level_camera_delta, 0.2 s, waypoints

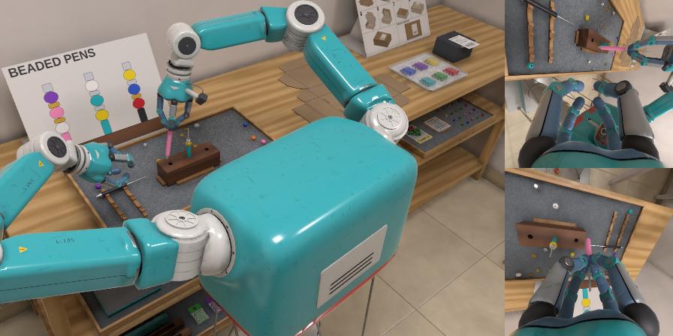R -163 718 1002, -16 97 -18, -99 -16 -3, 0, tips 0 -5 123, 6 0 123, 0 6 123, -6 0 123. L -247 714 826, 47 63 61, -29 -54 79, 24, tips 0 19 123, 18 0 123, 0 -18 123, -18 0 123. Base. Camera 930, 4 65 76, 100 -6 0

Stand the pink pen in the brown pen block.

R493508509512503490500t500507496i493500496m501488493r508500496 L498500498500500500500t500500500i500500500m500500500r501500500 B500500500
